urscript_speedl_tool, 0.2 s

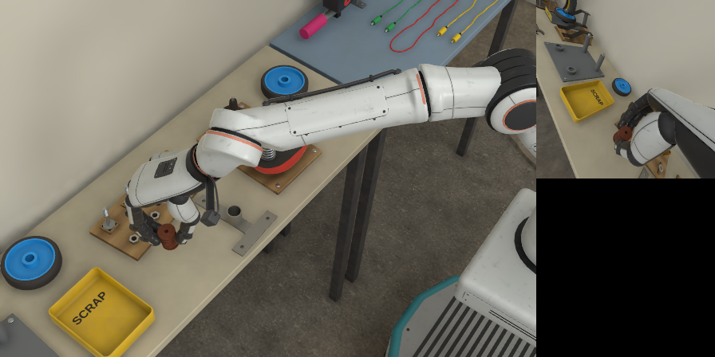R -174 1032 700, 2 100 0, -98 2 20, 23, tips 22 44 176, 34 87 178, 9 88 178, -15 61 79, -31 59 72. Base. Camera 1146, 0 78 62, 100 0 0

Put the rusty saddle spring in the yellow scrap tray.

speedl(in_tool([0.191, 0.100, 0.056, 0.00, 0.00, -0.32]), a=5)
rq_move(240)
set_thumb([0.000, 0.000, 0.000])
set_index([0.000, 0.000, 0.000])
set_middle([0.000, 0.000, 0.000])
set_ring([0.000, 0.000, 0.000])
set_little([0.000, 0.000, 0.000])
set_base([0.000, 0.000, 0.00])
